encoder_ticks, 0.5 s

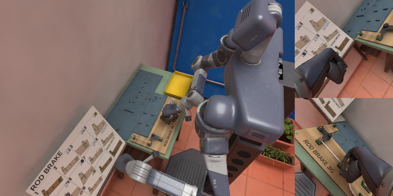R joints 45 38 -132 119 -11 -84 79, 288 -12 26, 4 0 -100, 96 29 4, 0, tips 18 35 106, 19 56 108, 7 44 69, -10 41 62, -22 41 56. L joints -66 -50 76 111 66 -60 -29, 362 338 66, -1 0 -100, -90 43 1, 0, tips 21 -44 80, 18 -47 124, 6 -44 74, -10 -40 66, -22 -39 60. Torso joints 658. Base. Camera 138 635 1005, 26 -59 -76, -92 -39 0
2559,2482,547,3404,1922,1097,2949,0,18,35,106,19,56,108,7,44,69,-10,41,62,-22,41,56,1298,1475,2917,3307,2795,1362,1713,0,21,-44,80,18,-47,124,6,-44,74,-10,-40,66,-22,-39,60,658,0,0,2048

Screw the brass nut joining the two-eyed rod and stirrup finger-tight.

2559,2481,548,3403,1922,1097,2949,5,17,33,106,20,60,108,7,44,68,-10,41,62,-21,41,56,1298,1475,2918,3307,2795,1362,1713,0,21,-44,80,18,-48,125,6,-44,74,-10,-40,66,-22,-39,60,658,0,0,2048
